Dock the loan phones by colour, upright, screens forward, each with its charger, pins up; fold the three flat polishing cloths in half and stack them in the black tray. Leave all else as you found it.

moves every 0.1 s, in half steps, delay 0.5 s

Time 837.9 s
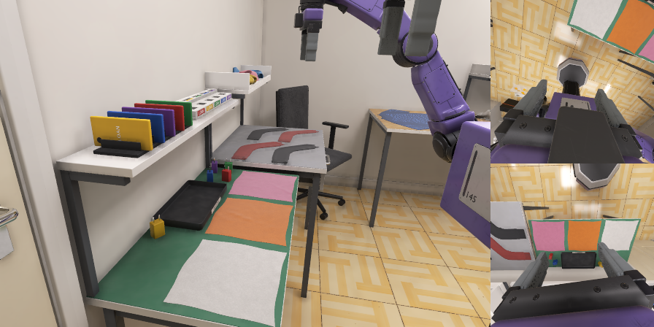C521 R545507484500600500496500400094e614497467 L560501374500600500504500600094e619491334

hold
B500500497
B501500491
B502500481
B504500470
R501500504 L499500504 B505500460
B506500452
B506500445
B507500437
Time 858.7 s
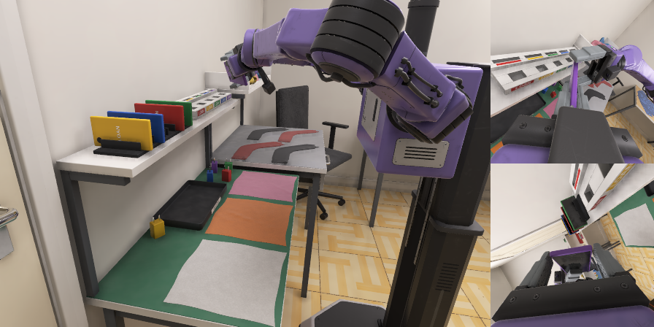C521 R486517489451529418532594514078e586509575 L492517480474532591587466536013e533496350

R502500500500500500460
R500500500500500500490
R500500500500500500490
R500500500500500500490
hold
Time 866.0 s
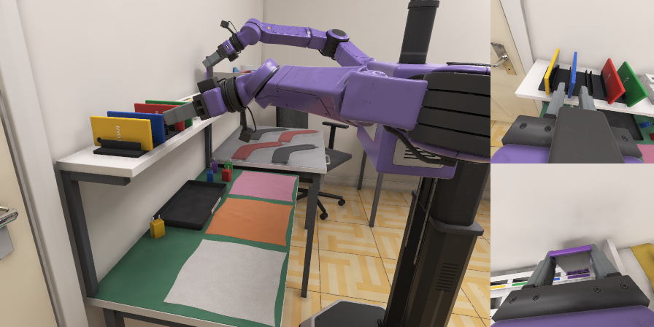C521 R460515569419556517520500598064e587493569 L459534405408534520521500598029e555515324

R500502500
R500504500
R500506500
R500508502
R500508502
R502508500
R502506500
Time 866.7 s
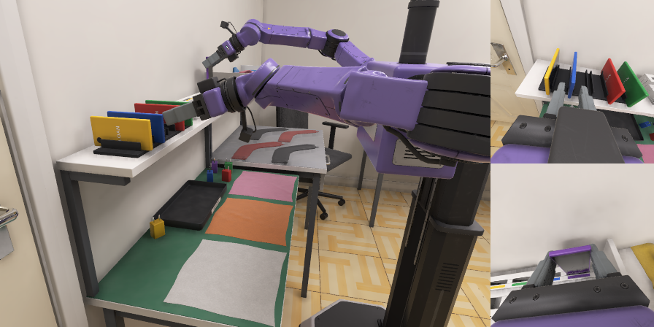C521 R460516569419556517520500598064e587493569 L459534405408534520521500598029e555515324

R502504500
hold
hold
hold
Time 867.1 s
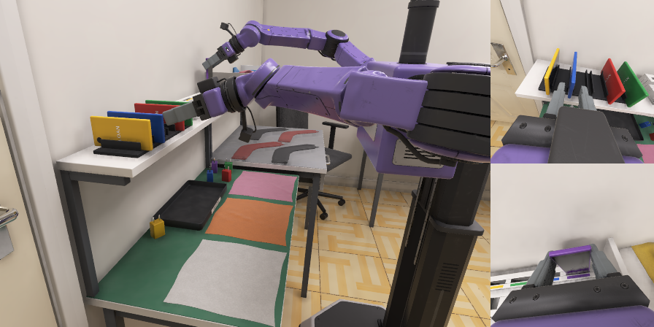C521 R460517569419556517520500598064e587493570 L459534405408534520521500598029e555515324

R500502498
R500504498
R500508498
R500512500
R500518500
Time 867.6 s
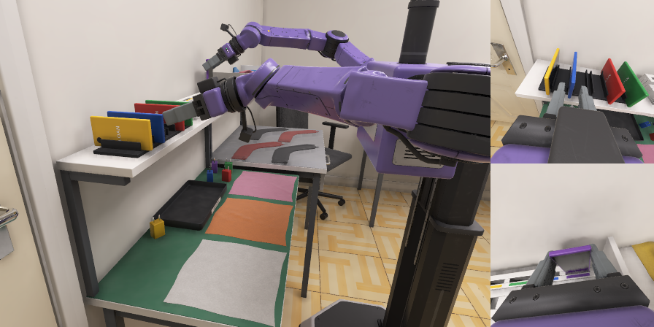C521 R460518569419556517520500598064e587494570 L459534405408534520521500598029e555515324

R502520500
R502520498
R502518498
R500514498
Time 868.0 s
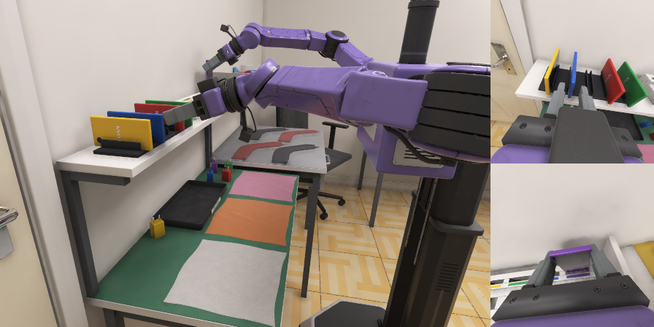C521 R460519569419556517520500598064e587494570 L459534405408534520521500598029e555515324

R500510500
hold
hold
hold
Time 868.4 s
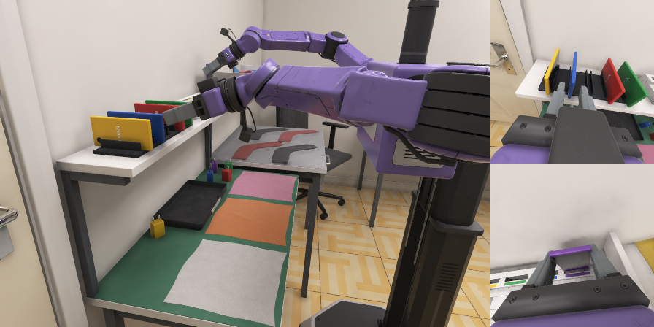C521 R460522569419556517520500598064e588495571 L459534405408534520521500598029e555515324

R500500500502500502510
R500500500500500502507
hold
R500500500500500500500
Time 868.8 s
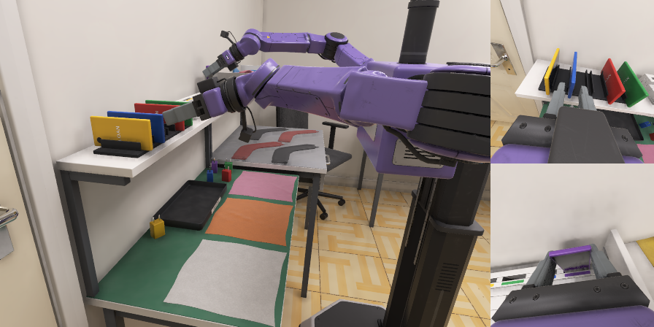C521 R460524569419556517520500598064e588496571 L459534405408534520521500598029e555515324

hold
hold
hold
hold
hold
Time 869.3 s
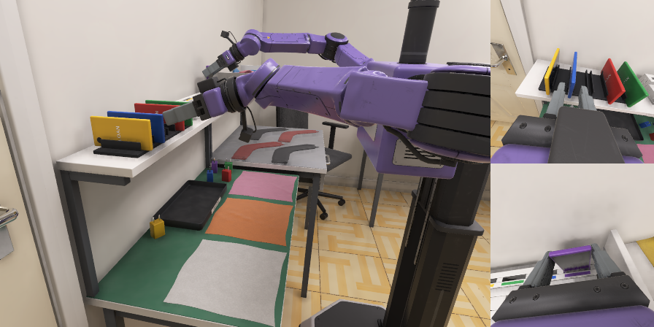C521 R460524569418555517520500598071e588496571 L459534405408534520521500598029e555515324

R504496499 L494502501
R511492498 L485506503
R519484495 L473510505
R525478495 L460514509500500500497
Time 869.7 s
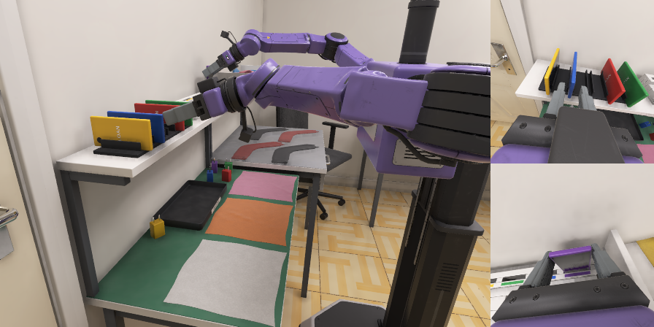C521 R460524569419555517520500598071e588496571 L459534405408534520521500598029e555515324

R530472493 L449518511
R534472492 L443522512500500500496
R534470494 L442522514
R532474494 L447520512502500500500
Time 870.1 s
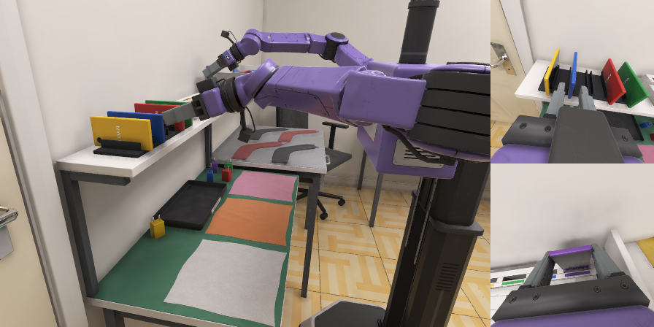C521 R460523569419555517520500598071e588496571 L458535405408534520521500598029e555514325

R525478495 L458516508
R517484495 L470512507
hold
R504496499 L494502501
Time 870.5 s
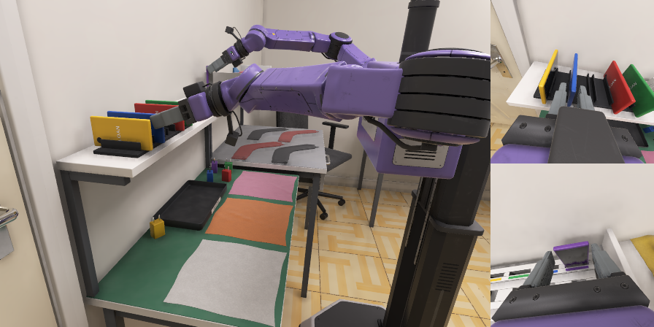C521 R465519568418555517520500598071e592495572 L450537407408535520521500598024e550511328

hold
hold
L500500500500500500476
hold
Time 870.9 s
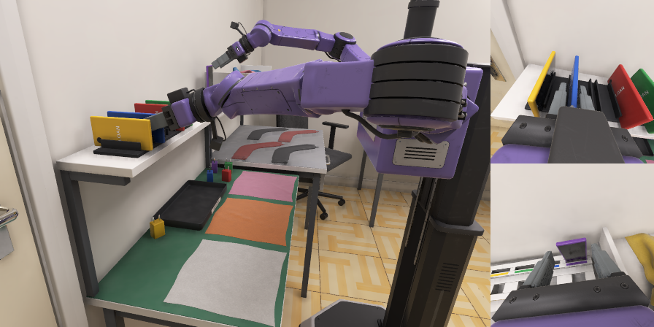C521 R469515567418555517520500598071e596495573 L442540409408534520521500598024e544509332

hold
hold
hold
hold
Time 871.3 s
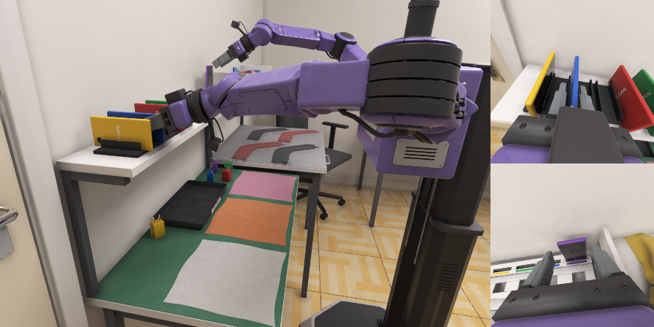C521 R470515567419555517520500598071e597495573 L441541409408534520521500598023e544509333

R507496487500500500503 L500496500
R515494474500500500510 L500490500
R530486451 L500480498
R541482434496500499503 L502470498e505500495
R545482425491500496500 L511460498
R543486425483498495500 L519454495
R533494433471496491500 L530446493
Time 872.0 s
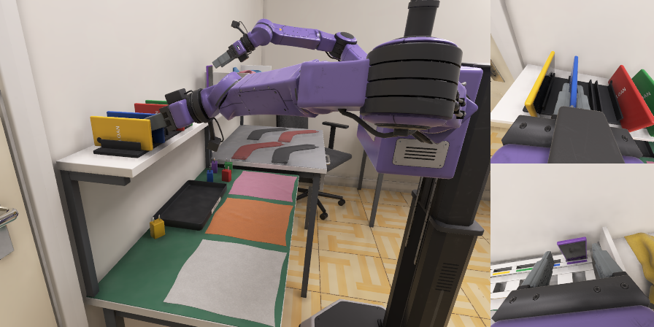C521 R470515566419555517520500598081e597495573 L441541409408534520521500598013e544509333

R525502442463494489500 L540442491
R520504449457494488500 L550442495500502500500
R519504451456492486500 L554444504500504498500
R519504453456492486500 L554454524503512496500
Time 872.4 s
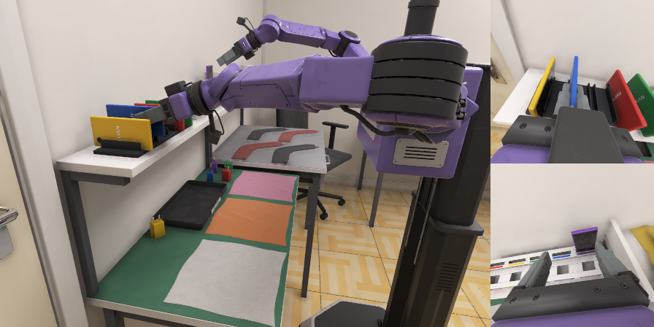C521 R477512556419557515520503598084e600494574 L442536408408535520521500598013e544509332

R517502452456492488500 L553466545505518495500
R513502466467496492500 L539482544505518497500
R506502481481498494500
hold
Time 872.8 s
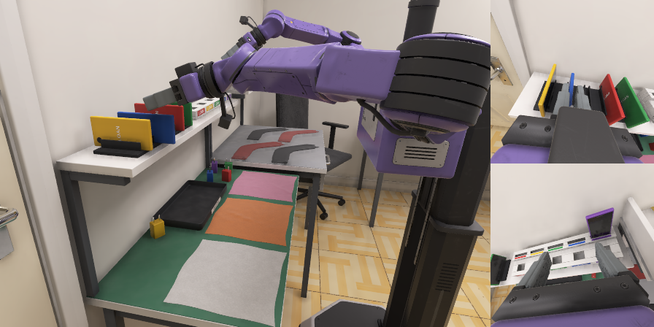C521 R481512546422563501518521596084e601494574 L449526407408534520522500598006e549508329

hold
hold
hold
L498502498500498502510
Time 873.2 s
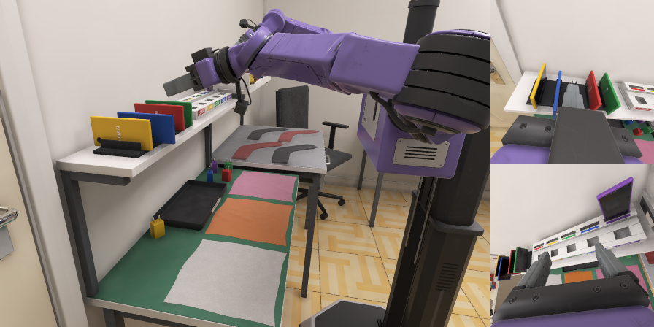C521 R484513539427566484517541589084e601496575 L457521413411535529530497595000e552508328

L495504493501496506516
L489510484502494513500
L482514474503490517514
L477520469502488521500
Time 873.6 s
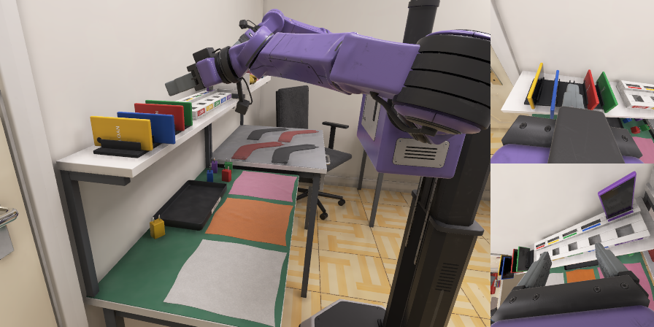C521 R484513538427567482518542589084e600497575 L457521414411535530531497595000e552508328

L475524469502488523500
L476528477500490520500
L474532485501492514500
L473538493
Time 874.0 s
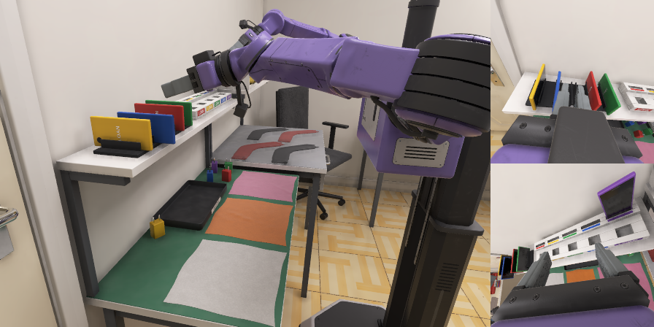C521 R484513538427567482517542589084e600497575 L456522412409531528529498596028e552509327

L472544499501498504500
L471546503
L473546505500500502496
L475544505
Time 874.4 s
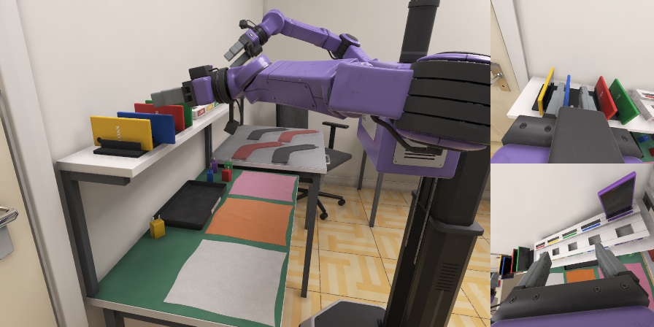C521 R484513538427567483517542589084e600497575 L452526408405520522523500597030e552512326

L477540506
L481532505
L487522504
L492512500
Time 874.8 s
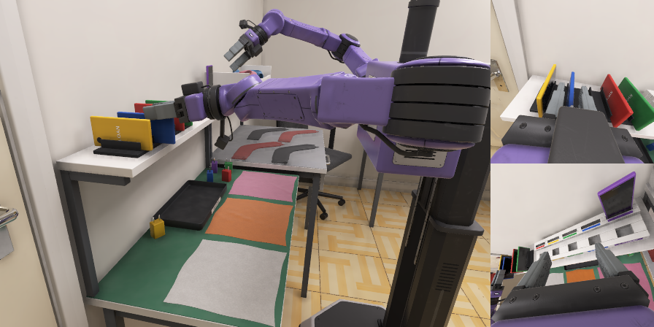C521 R484513538427567483518542589084e600497575 L447533407404517521521500598030e549513328

hold
L500502500
hold
hold
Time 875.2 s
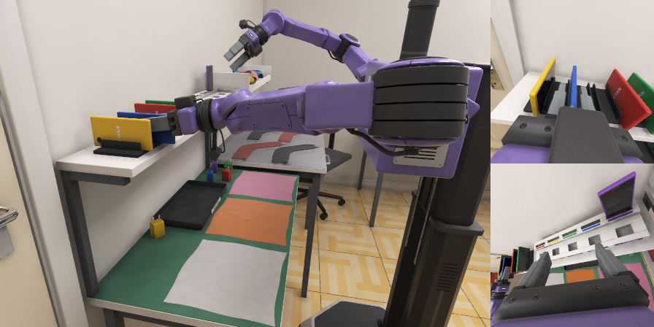C521 R484513538427567483518542589084e600497575 L443539408404517521521500598026e545514330

L500500500500500500474
hold
hold
hold
hold
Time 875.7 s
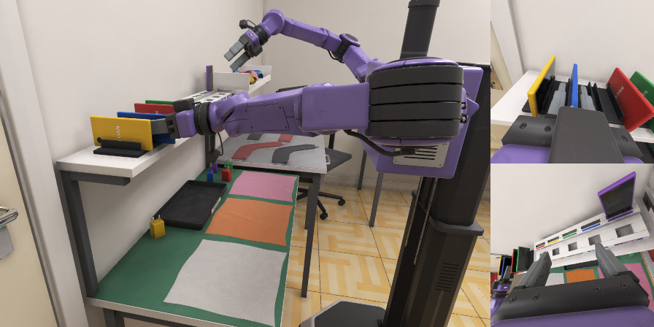C521 R484513538427567483517542589084e600497575 L443541408404517521521500598026e545514331

hold
L500496500
L500494500
L500488500
L500482500
L502478500
L502476500
L502476500
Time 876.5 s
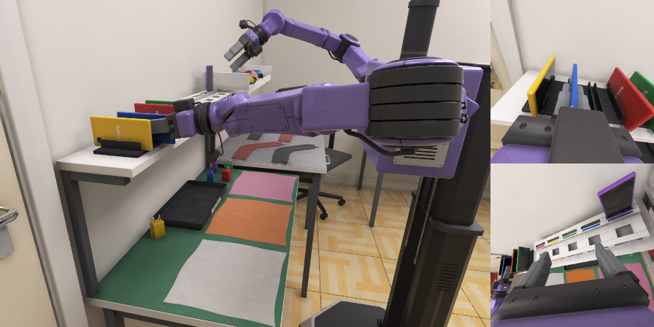C521 R484513538427567483517542589084e600497575 L443541408404517521521500598013e545514331

L500478500
L500482500
L500486500
hold
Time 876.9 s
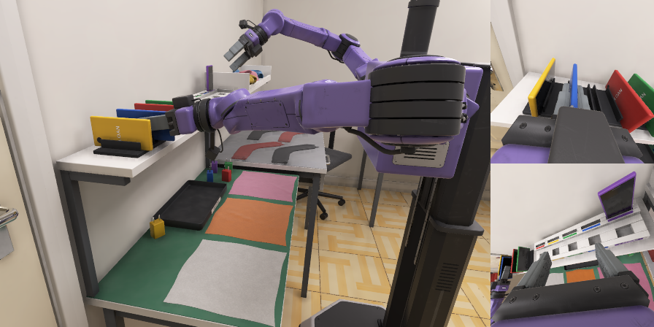C521 R484513538427567483518542589084e600497575 L442538408404517521521500598013e545513331

hold
hold
hold
R503500496496500499500 L504492499
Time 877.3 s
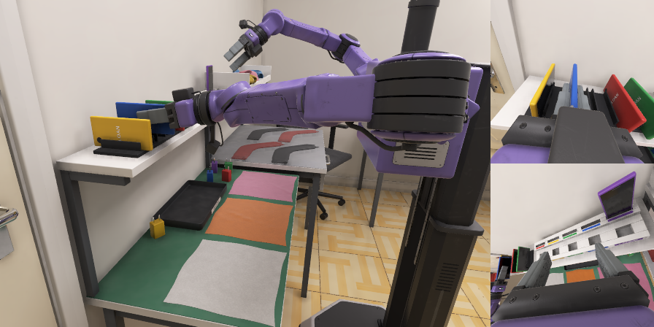C521 R484513538427567483517542589084e600497575 L443535408404517521521500598013e545512331

R503500493492500499500 L509482498
R507500485485498495500 L515466497
R510500478479496494500 L523452498
R511500472475496493500 L528442501500502500500
R512500468471496492500 L533442508502504498500
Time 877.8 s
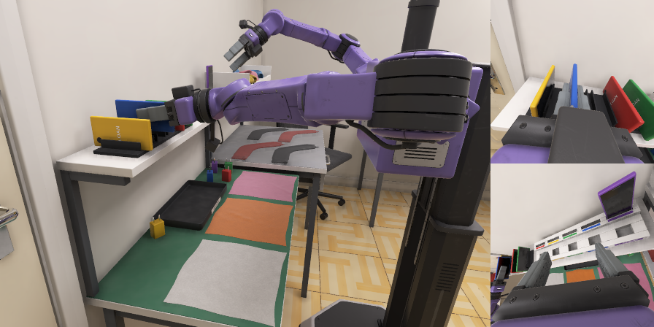C521 R484513538427567482518542589084e600497575 L442534408404517521521500598013e546512331

R513500466469496492500 L537450529505512497500
R513500466467494492500 L543464551507518495500
R514500468467494492500 L547478576507526493500
R514502468467494490500 L550486593509532494500
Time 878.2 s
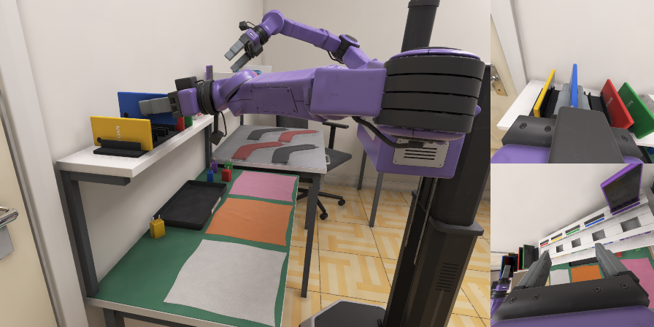C521 R485513535429567476518550585084e600497575 L445529408404517521521500598013e547511330

R514500468469496490500 L552492603510536492500
R513500466469496490500 L554494604512536492500
R513498466467496492500 L556496604510536492500
R513498466467494492500 L556496604510538492500
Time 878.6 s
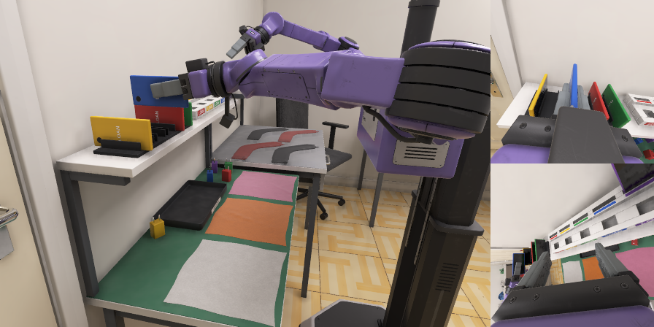C521 R487513530433564462518563575084e600499576 L451521413406519528528497596013e550510328

R514500468467494492500 L556496604510538492500
R514498468469494492500 L556496604512538490500
R515498466469496492500 L558496604512536490500
R513498466467496490500 L558494602512538492500
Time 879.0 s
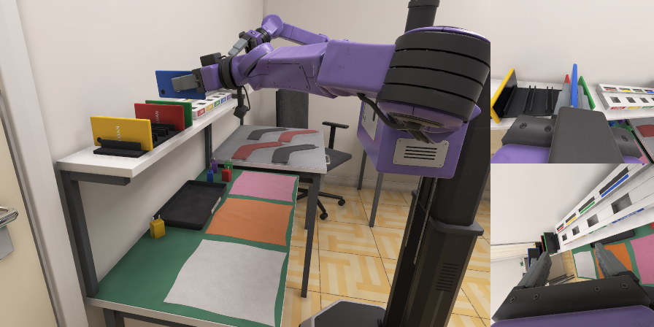C521 R489513524438560450521575563084e600502577 L460519430414521547546490588013e548507330

R513496466467496490500 L558494602512538492500
R512496468467494492500 L558492602512538492500
R514496468469494492500 L556494600512536490500
R514498470469496492500 L556492600510536492500
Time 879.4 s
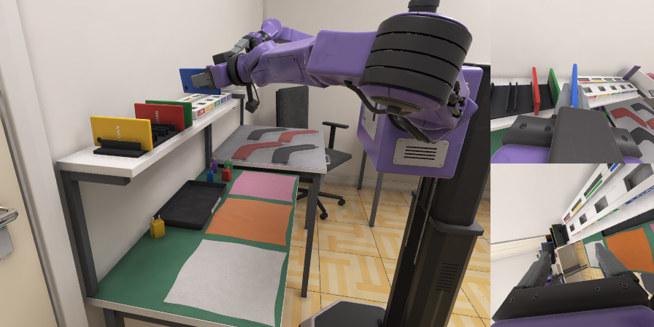C521 R491513519442552437523584549084e600505578 L469519447427522565562482576013e544503334

R513496472469496492500 L556494594510534492500
R511498474471496492500 L551494587509532494500
R508498479477496494500 L540494569509526494500
R507498483485498495500 L530496548507520495500
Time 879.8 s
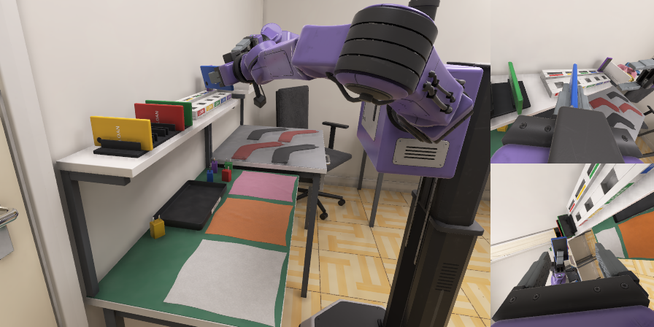C521 R493512513446543427527590533084e600507579 L479518464444520580576475560013e539501341

L516496525
R503498494496500499500 L508498510
hold
hold
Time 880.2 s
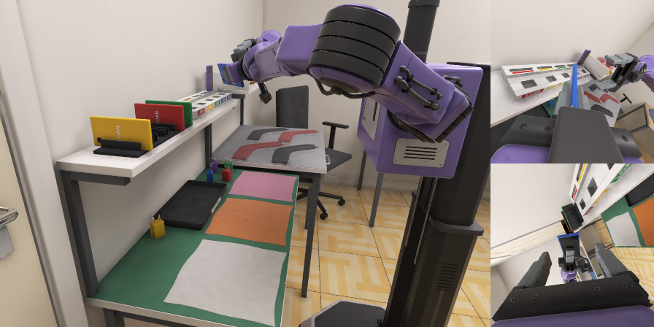C521 R495512509450532419530594518084e601510580 L488517480461518590585468543013e532500349

hold
R496504491500498500500
R490506480
R481512462
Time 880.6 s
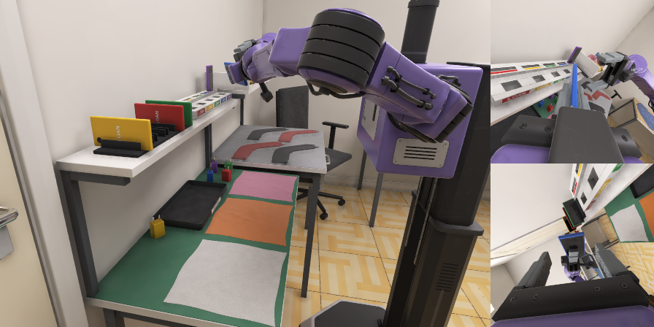C521 R496512507451528418532594513084e601511580 L490516485467516593587466536013e529501353

R471516448500498500496
R467520439
R465520436500498500494e444494483
R468520443e448500484
R473516450e456506488
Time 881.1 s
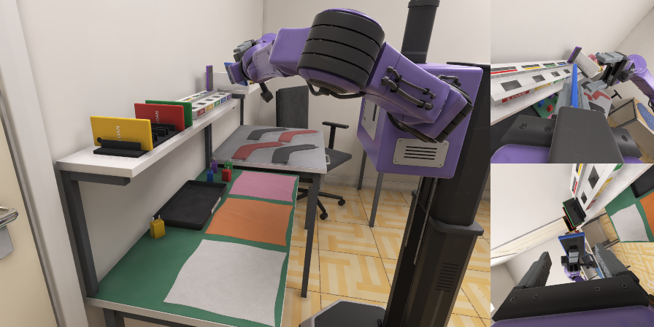C521 R495512506451528417532594513084e600511580 L490517485467516593587466537013e529501353

R480512464e465508489
R487508473e477508494
hold
hold
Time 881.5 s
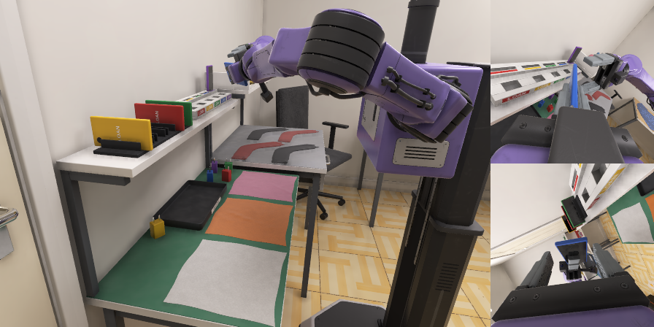C521 R490515497453528417532594514077e592509577 L490517485467516593587466537013e529501353

hold
hold
R500500500500500500460
R500500500500500500460
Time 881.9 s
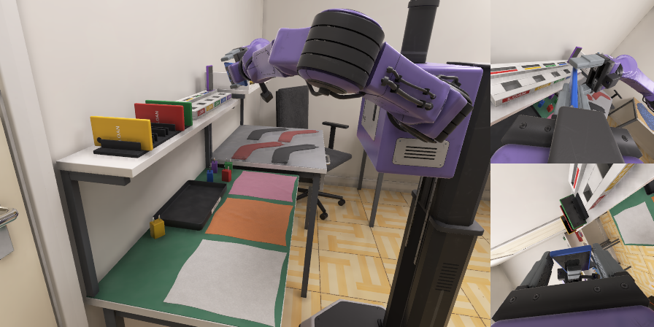C521 R486518490453528416532594514077e586510575 L490517485467516593587466537013e529501353

R500500500500500500490
R500500500500500500490
R502498500500500500490
hold
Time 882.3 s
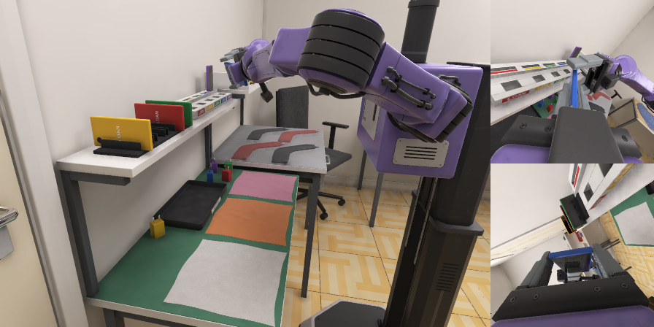C521 R486518489453528417531594514072e585510575 L490517485467516593587466537013e529501353

hold
R500500498
L500500500
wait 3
R500498500500500500510
R500500500500500500507
hold
hold
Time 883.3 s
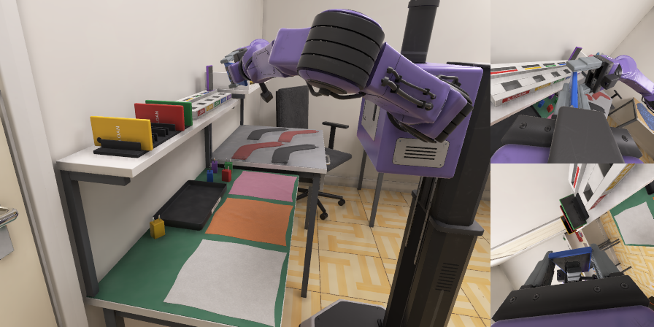C521 R486518489453528417532594514068e585510575 L490517485467516593587466537013e529501353

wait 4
R502498500
hold
R504498503
R503498505
R503498505
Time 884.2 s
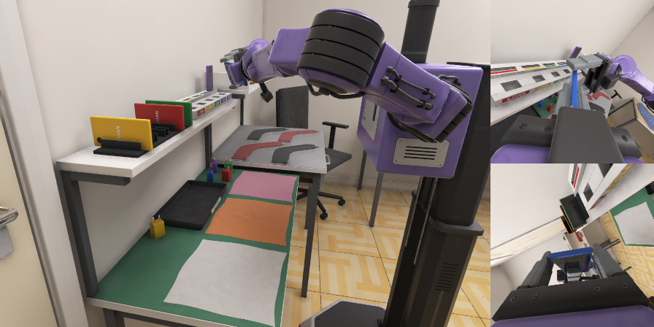C521 R486518489453528417532594514075e585510575 L490517485467516593587466537013e529501353

R503498505
hold
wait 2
R500498500500500500460
R500500500500500500460
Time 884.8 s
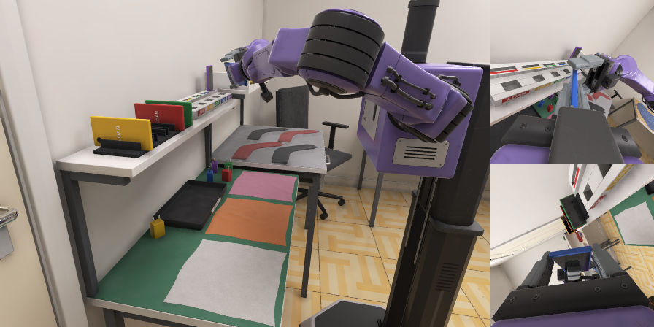C521 R486518490453528417532594514075e585510575 L490517485467516593587466537013e529501353

R500498500500500500460
R502500498500500500490
R502498500500500500490
R502500498500500500490
hold
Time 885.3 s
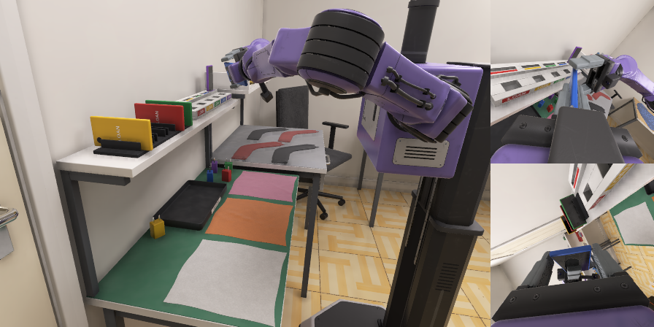C521 R486518490453528417532594514064e586510576 L490517485467516593587466537013e529501353

R500500500
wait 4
L500500500500500500519
hold
hold
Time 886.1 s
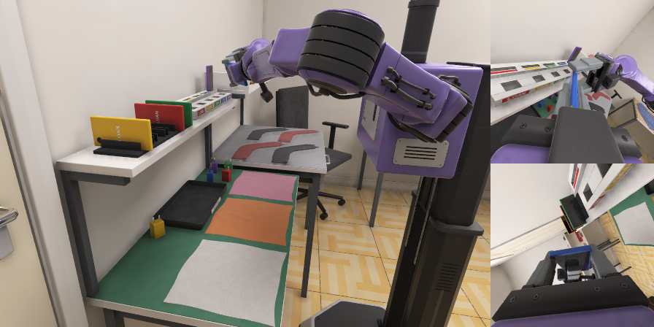C521 R486518490453528417532594514064e586510576 L490517485467516593587466537013e529501353

hold
hold
hold
L504498491
L508496479
